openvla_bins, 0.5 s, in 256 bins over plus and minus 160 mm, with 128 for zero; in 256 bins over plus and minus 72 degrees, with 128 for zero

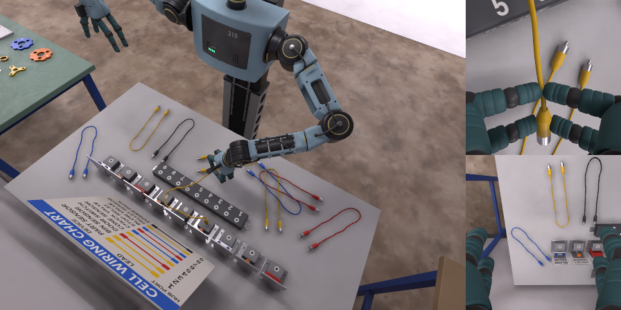R -421 -387 824, -6 54 84, 85 47 -24, 112, tips 19 -66 131, 19 66 131, -19 66 131, -19 -66 131. L -66 57 995, -41 29 86, -49 -87 7, 0, tips 19 7 108, 19 -8 107, -19 -12 107, -19 13 107. Base. Camera 930, 6 -54 -84

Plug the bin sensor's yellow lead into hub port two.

128 128 128 128 128 128 255 128 128 128 128 128 128 128 128 128 128 128 128 112 148 76 116 82 142 0 128 128 128 128 128 128 128 128 128 128 128 128 128 128 128
